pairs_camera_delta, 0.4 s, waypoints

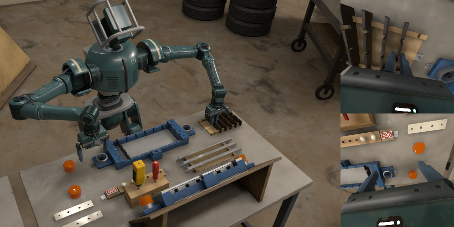R -328 170 1528, -6 79 62, -80 34 -50, 110. L 245 50 2023, -7 79 62, -85 28 -45, 15. Base. Camera 1296, 7 -79 -61

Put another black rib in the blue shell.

R: position x=+0 y=+0 z=+0 | L: position x=+0 y=+0 z=+0 grip=-15 | base forward=+0 left=+0 turn_left=+0.0
